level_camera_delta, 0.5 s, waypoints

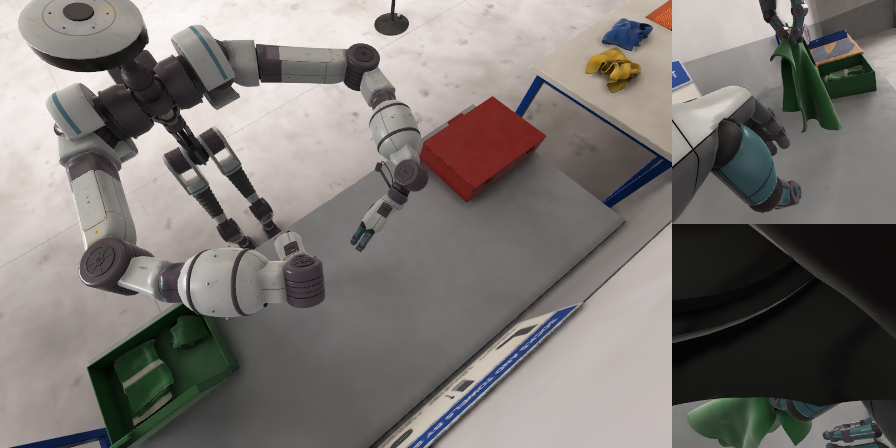R -174 839 286, -2 100 7, -35 -8 93, 0, tips 24 44 153, 30 64 155, 7 60 153. L 15 975 414, -38 91 -16, 44 33 84, 48, tips 21 -24 153, 30 -92 155, 6 -92 155. Base. Camera 1988, -6 90 42, 100 7 0

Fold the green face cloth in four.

R500500500t501533486i498477489m499492496 L483506482519474525501t500500500i500501500m500500500 B500500500
